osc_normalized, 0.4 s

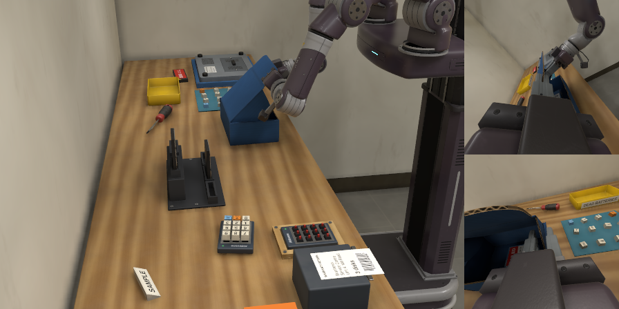R 500 -107 943, 97 2 -26, 1 -100 -2, 22. L 461 84 1022, 4 -100 0, -68 -3 -73, 2. Base. Camera 715 1567 1496, -8 -90 -44, -100 10 -2

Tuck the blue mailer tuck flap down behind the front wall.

[-0.075, -0.019, 0.021, 0.004, -0.012, 0.130, 0.54, 0.000, 0.002, 0.000, 0.000, 0.000, 0.000, 0.99, 0.000, 0.000, 0.000]
